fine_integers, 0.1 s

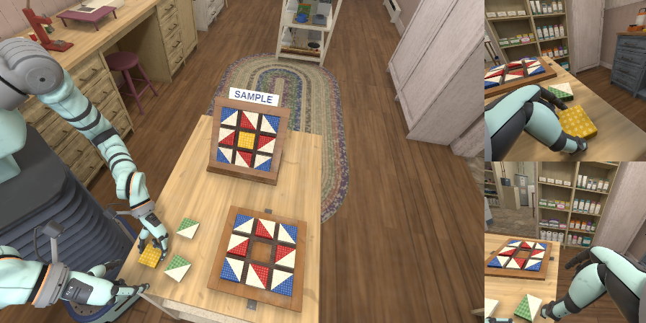R 512 144 184, -9 58 -81, 99 17 1, 45, tips 13 0 105, 13 79 105, 6 36 62. L 428 198 15, 27 -55 -79, -90 -43 0, 34, tips 13 -6 105, 13 -68 105, 6 -36 61. Base. Camera 752 195 705, -42 48 -77, 73 69 3
51219,14418,18446,-16817,-19982,-5544,4544,1254,-29,10456,1269,7901,10531,565,3650,6194,42848,19837,1539,22735,-14280,7824,3385,1270,-561,10475,1271,-6777,10521,565,-3634,6109,0,0,0

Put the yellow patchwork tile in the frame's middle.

51233,14421,18440,-16818,-19982,-5540,4509,1284,52,10460,1275,7939,10529,564,3651,6204,42846,19827,1533,22735,-14280,7825,1885,1278,-2051,10378,1397,-5334,10328,566,-3635,5701,11,22,-1
